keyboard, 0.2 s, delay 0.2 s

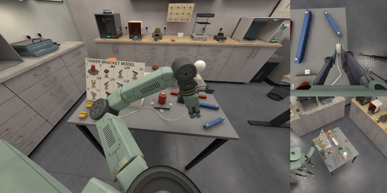R 238 373 292, 44 90 -6, -15 0 -99, 13. Base. Camera 484, 0 67 74, 100 0 0

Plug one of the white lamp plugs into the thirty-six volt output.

> a27 r31 w6 q6 l5 x13
